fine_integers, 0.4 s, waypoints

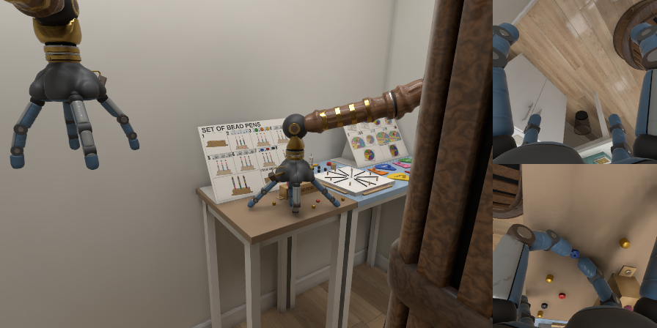R 488 -11 803, 0 0 -100, 91 -42 0, 20, tips 0 -20 163, 146 0 157, 0 20 163, -146 0 157. L 419 572 1090, 0 0 -100, 26 -97 0, 195, tips 0 110 179, 110 0 179, 0 -110 179, -110 0 179. Base. Camera -261 470 1225, 89 -37 -28, -39 -92 -2
48837,-1051,80251,-26454,-16883,10,2026,0,-2007,16252,14650,4,15709,27,1979,16304,-14624,3,15736,41945,57202,109029,-31134,-4149,37,19540,0,10974,17883,10979,0,17881,-1,-10979,17881,-10984,1,17878,0,0,0

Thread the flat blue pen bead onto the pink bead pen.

48846,-1051,80269,-26453,-16883,-7,752,0,-1316,16256,14666,4,15741,27,1187,16227,-14649,4,15752,41953,57202,109035,-31130,-4148,46,19540,0,10974,17883,10979,0,17881,-1,-10979,17881,-10984,1,17878,2,0,-3
